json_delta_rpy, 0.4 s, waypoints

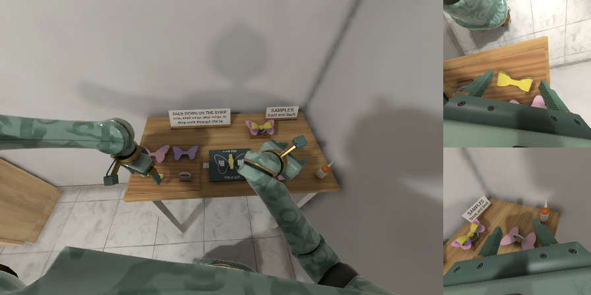R 468 -177 127, 63 -62 -47, -71 -71 -1, 65. L 375 303 40, 0 -1 -100, 27 96 -1, 97. Base. Head 7 53. Camera 140 10 559, 60 7 -80, 12 -99 0

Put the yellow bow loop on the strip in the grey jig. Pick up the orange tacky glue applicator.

{"right": {"position": {"x": -12.2, "y": -88.1, "z": -2.1}, "rotation": {"roll": 0.1, "pitch": 0.1, "yaw": -13.3}, "grip": 0.44}, "left": {"position": {"x": -2.0, "y": -1.0, "z": -21.8}, "rotation": {"roll": 0.0, "pitch": -0.1, "yaw": -0.2}}, "base": {"forward": 0.1, "left": 0.0, "turn_left": 0.0}, "head": {"pan": -0.1, "tilt": 0.0}}
